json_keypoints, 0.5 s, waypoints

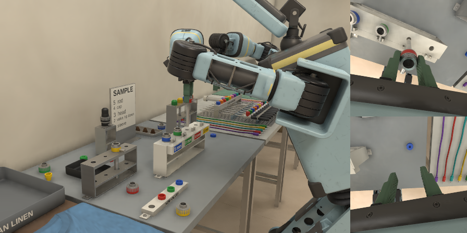R 423 -310 244, 0 0 -100, 0 -100 0, 44. L 467 -6 243, 0 0 -100, -1 -100 0, 31. Base. Camera 107 1190 501, 31 -91 -26, -94 -33 2
{"right": {"points": [423.2, -310.2, 363.7, 422.9, -277.8, 243.8, 422.9, -342.1, 243.6]}, "left": {"points": [467.2, -6.1, 363.4, 466.8, -31.3, 243.3, 467.1, 19.9, 243.5]}, "base": [0.0, 0.0, 0.000]}

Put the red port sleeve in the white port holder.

{"right": {"points": [423.1, -309.8, 363.7, 422.9, -277.7, 243.7, 422.9, -341.9, 243.7]}, "left": {"points": [467.7, -6.3, 351.2, 467.2, -28.5, 231.1, 467.6, 16.7, 231.3]}}
